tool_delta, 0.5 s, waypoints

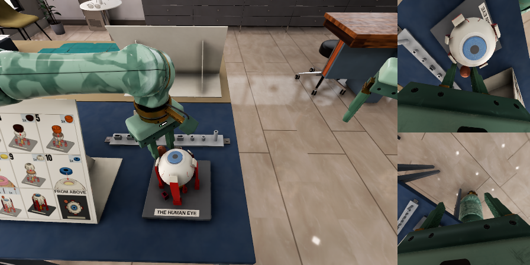R 362 269 264, 1 100 1, 81 0 -59, 93. L -88 367 278, -1 100 0, -73 -1 -68, 33. Base. Camera 489, 0 74 67, 100 0 0

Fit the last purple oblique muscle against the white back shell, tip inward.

R499500499 L490500471500500489500 B500500500
